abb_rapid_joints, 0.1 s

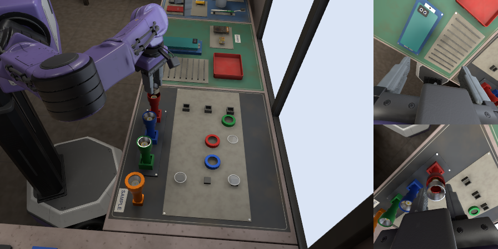R joints 138 66 46 133 76 94 83, 376 -235 155, 0 0 -100, 80 60 0, 35. L joints 137 -3 25 70 8 -83 50, 581 82 230, 0 0 -100, 0 -100 0, 94. Torso joints 682. Base. Camera 224 -873 722, 26 60 -75, 94 -35 4
T_ROB_R: MoveAbsJ [137.7,65.7,45.8,132.9,75.6,93.7,83.4], vmax, fine, tool0;
T_ROB_R: g_MoveTo 35.3;
T_ROB_L: MoveAbsJ [136.8,-2.8,25.5,69.7,7.7,-83.0,50.4], vmax, fine, tool0;
T_ROB_L: g_MoveTo 94.0;
Set_torso [681.5];
Set_base [0.0,0.0,0.0];

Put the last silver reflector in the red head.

T_ROB_R: MoveAbsJ [136.8,65.7,45.4,132.9,75.1,92.7,83.9], vmax, fine, tool0;
T_ROB_R: g_MoveTo 32.4;
T_ROB_L: MoveAbsJ [136.8,-2.8,25.5,69.6,7.7,-83.1,50.4], vmax, fine, tool0;
